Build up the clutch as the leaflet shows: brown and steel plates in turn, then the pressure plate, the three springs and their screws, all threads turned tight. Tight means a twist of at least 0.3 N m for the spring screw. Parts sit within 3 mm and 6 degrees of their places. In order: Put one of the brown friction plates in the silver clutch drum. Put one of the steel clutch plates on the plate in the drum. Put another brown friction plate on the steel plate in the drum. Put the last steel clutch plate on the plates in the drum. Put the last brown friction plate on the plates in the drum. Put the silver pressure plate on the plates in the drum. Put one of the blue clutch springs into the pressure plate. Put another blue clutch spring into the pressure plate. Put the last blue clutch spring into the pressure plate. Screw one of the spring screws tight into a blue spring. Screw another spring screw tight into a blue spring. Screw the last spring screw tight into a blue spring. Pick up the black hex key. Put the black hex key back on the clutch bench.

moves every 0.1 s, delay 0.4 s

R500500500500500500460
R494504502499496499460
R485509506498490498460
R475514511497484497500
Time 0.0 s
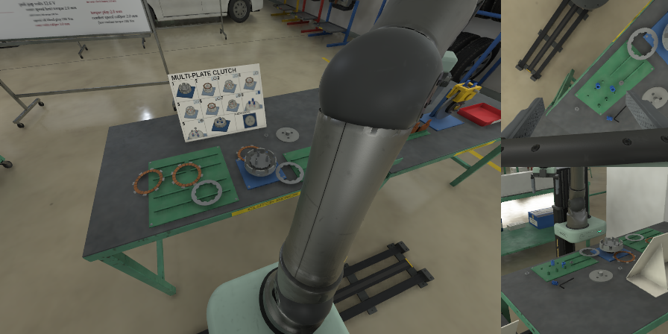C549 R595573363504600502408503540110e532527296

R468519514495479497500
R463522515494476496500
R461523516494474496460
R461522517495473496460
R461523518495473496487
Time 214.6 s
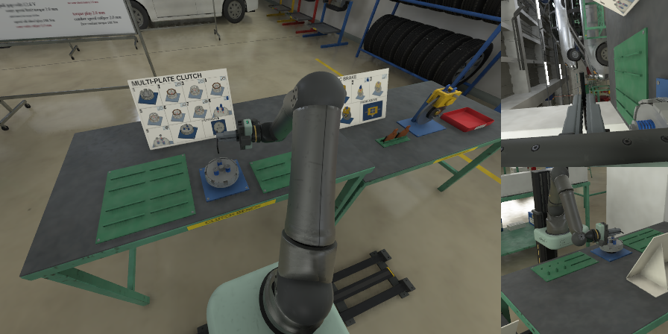C549 R469622390401501487501600500005e535554339

hold
hold
hold
hold
hold
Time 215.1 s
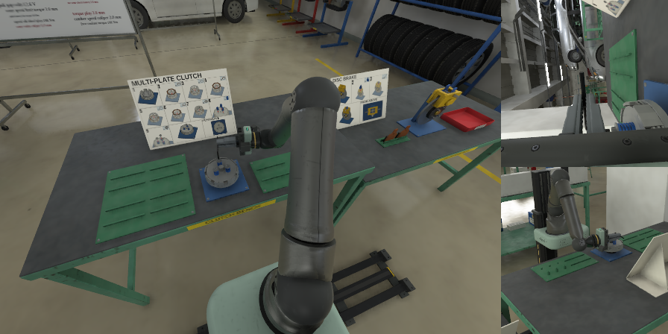C549 R469628389401500487500600500005e535557342

R500499501
hold
R500500500
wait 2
R501501500
R501503500
R500503500
R500503500
R500503499
hold
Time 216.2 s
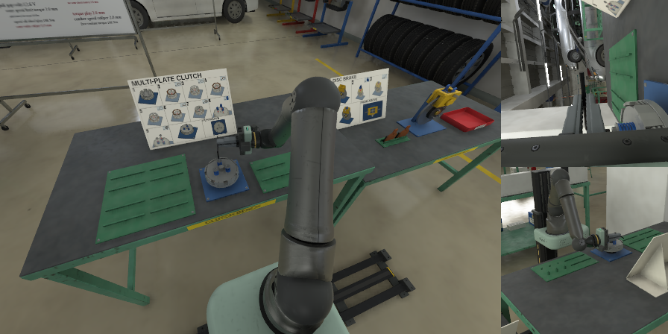C549 R469628390401500487500600500005e535557342

R500502500
hold
hold
hold
R500500500500500500517
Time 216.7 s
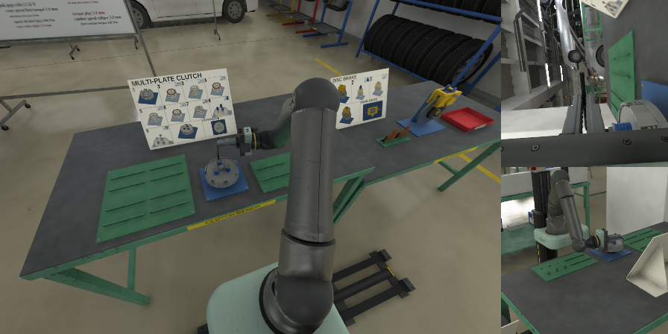C549 R469630390401500487500600500005e535558342

hold
hold
hold
hold
hold
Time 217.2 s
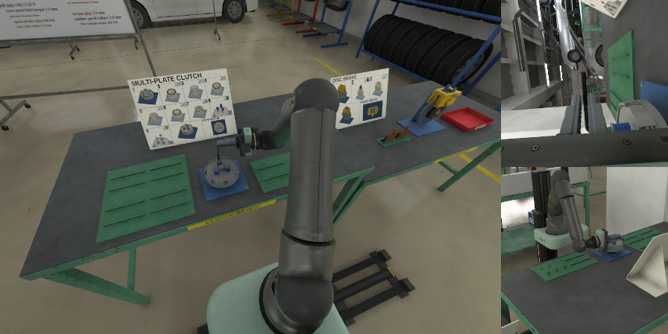C549 R469630390401500487500600500021e535558342

R509496501500500499500
R516492502500499498500
R512491500499498492500
R501492498499497487500
R496491497499497484500
R497492498498497482500
R497491497498496482500
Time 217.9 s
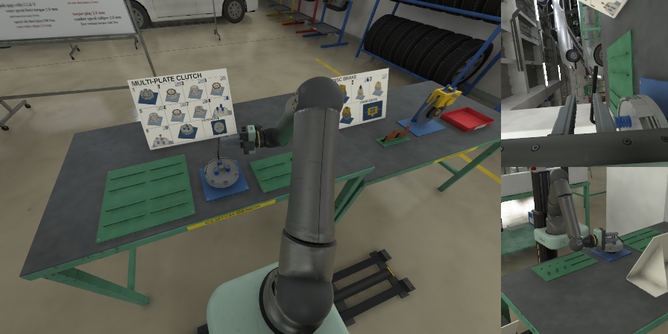C549 R473628390401503486503600500022e536557341

R497491497499496482500
R497492498499496482500
R497492497498496482500
R498495497498496482500
R498497497498496482500
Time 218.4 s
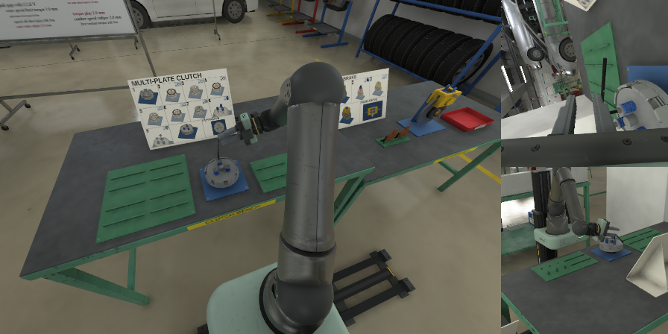C549 R472623389408534479535594498022e530547332

R498498498498496483500
R499499497498496483500
R499499497498496482500
R499500497498496482500
R499501497498495482500
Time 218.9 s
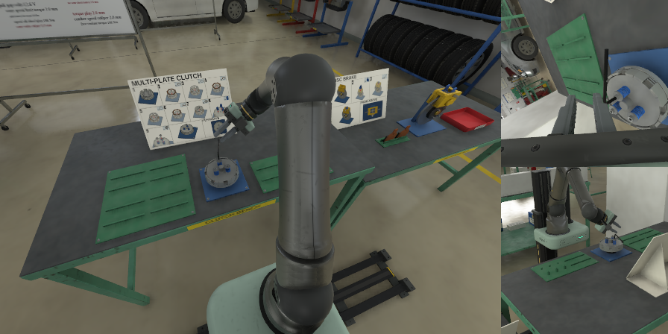C549 R471620387427562471565576499022e522541325

R499502497497495483500
R499502497497496483500
R500503497497496482500
R500504497497496482500
R499505498498496483500
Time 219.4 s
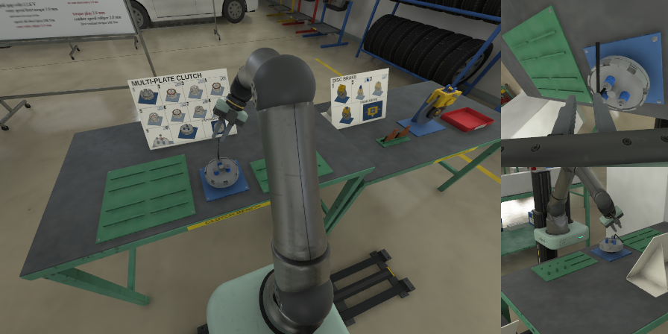C549 R471620385454581464586550503022e514541323

R500506498498496485500
R500507497497496487500
R500507498497497489500
R499506499498498490500
R500504499499498492500
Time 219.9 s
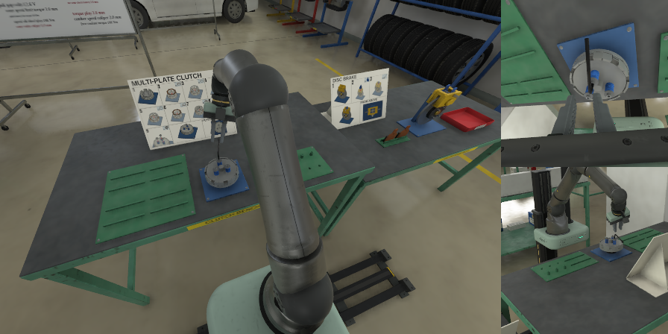C549 R470622384485589457598520508022e505545325

R500503499499498494500
hold
hold
hold
R501508497495501499500
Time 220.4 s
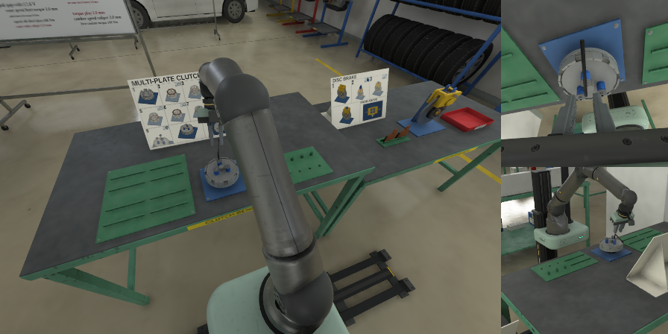C549 R470625383504589454599502512022e498550328

R501516494490503498500e494515512
R501519493491503499500e494513510
R501517491494502499500
R501514491
R501511493499500500500
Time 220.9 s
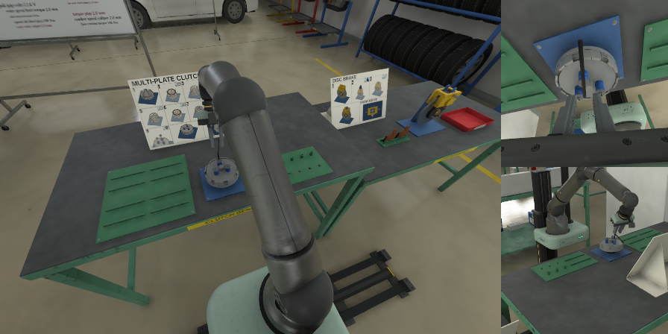C549 R471628382506586449599500512022e497552330

R501505496
hold
hold
hold
R500500500500500500478
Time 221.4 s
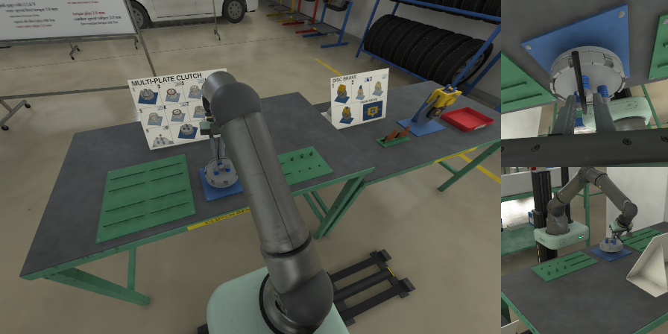C549 R471635378506581442600499509022e495555332

hold
hold
hold
hold
hold
R501500499504500500500
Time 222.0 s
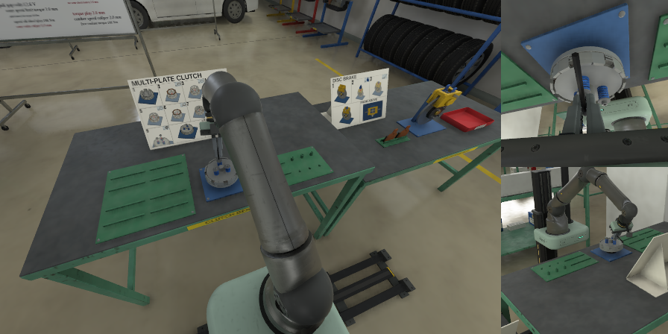C549 R471635378506581442600499509005e495555332

R501500499507500501500
R501500499508500501500
R501500499507500501500
R501500499505500500500
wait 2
R501500500500505500500
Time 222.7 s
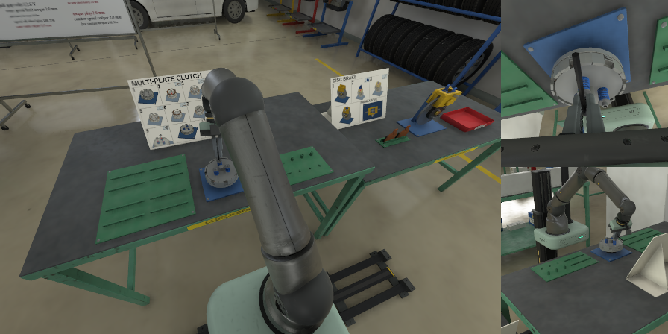C549 R471635378504586449600500509004e496551328

R501500500500511500500
R501500500500514500500
R501500500499514499500
R501500500499514499500
R501500500500515500500
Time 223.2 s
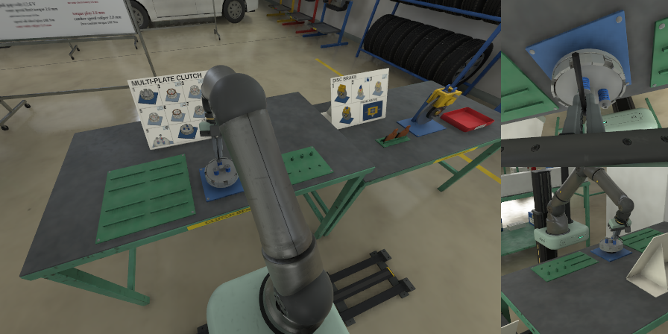C549 R471635378502588453600500506004e497549326

R501500500500515500500
R502500500499514500500
R501500500500511500500
R501500500500508500500
R501500500499506500500
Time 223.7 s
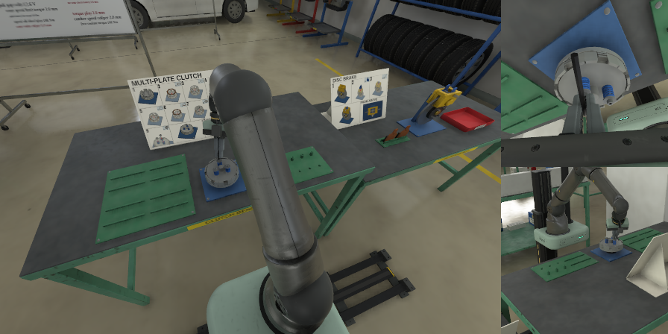C549 R471635378491588454598500480004e499547325

R501500500500506500500
R501500500500506500500
R501500500499506500500
R501500500500507501500
R501500500500507501500
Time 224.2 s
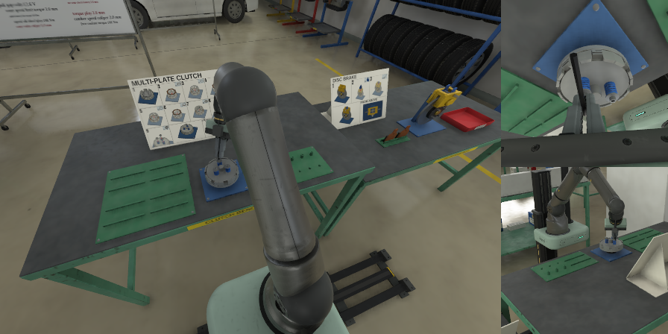C549 R472635378484588456594500465005e500545324

R502500500499506500500
R500500500500500500500
hold
hold
hold
